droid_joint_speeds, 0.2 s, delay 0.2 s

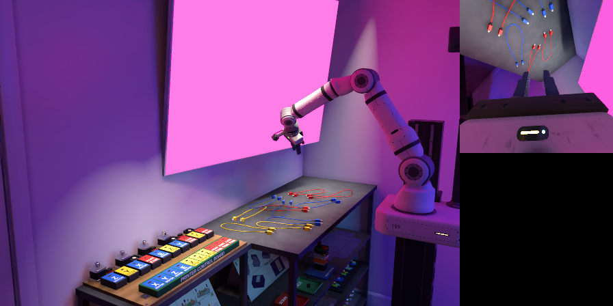R joints 93 27 94 -45 61 -32, -108 -563 310, -63 -5 -78, -46 -78 42, 27. Torso joints 557. Base. Camera 1792 200 654, -84 -51 -18, -52 86 0

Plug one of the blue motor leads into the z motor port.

[-0.01, 0.00, 0.00, 0.00, 0.01, 0.01, 0.75, 0.000, -0.161, 0.000, 0.00]
